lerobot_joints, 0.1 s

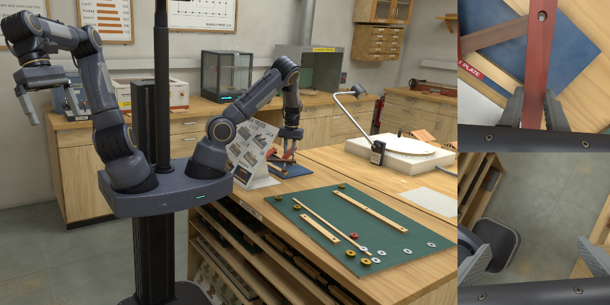R joints 25 -25 -7 95 2 89 -66, 254 -389 441, 35 20 -91, 50 -86 0, 110. L joints 66 29 -51 93 37 53 -4, -28 641 106, 0 0 -100, 82 57 1, 25. Torso joints 589. Base. Camera 1236 -487 675, -80 50 -33, 51 86 4
{"right_j1.pos": 25.3, "right_j2.pos": -25.2, "right_j3.pos": -7.3, "right_j4.pos": 94.8, "right_j5.pos": 1.9, "right_j6.pos": 88.9, "right_j7.pos": -66.1, "right_grip.pos": 100, "left_j1.pos": 66.3, "left_j2.pos": 28.9, "left_j3.pos": -50.8, "left_j4.pos": 92.6, "left_j5.pos": 37.0, "left_j6.pos": 53.3, "left_j7.pos": -4.0, "left_grip.pos": 23, "t1.pos": 588.6, "forward.pos": 0.0, "left.pos": 0.0, "turn_left.pos": 0.0}

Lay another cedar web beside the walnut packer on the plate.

{"right_j1.pos": 25.3, "right_j2.pos": -25.2, "right_j3.pos": -7.3, "right_j4.pos": 94.8, "right_j5.pos": 1.9, "right_j6.pos": 88.9, "right_j7.pos": -66.1, "right_grip.pos": 100, "left_j1.pos": 67.5, "left_j2.pos": 30.5, "left_j3.pos": -49.4, "left_j4.pos": 92.9, "left_j5.pos": 38.4, "left_j6.pos": 51.9, "left_j7.pos": -5.5, "left_grip.pos": 12, "t1.pos": 588.6, "forward.pos": -0.1, "left.pos": 0.0, "turn_left.pos": 0.0}
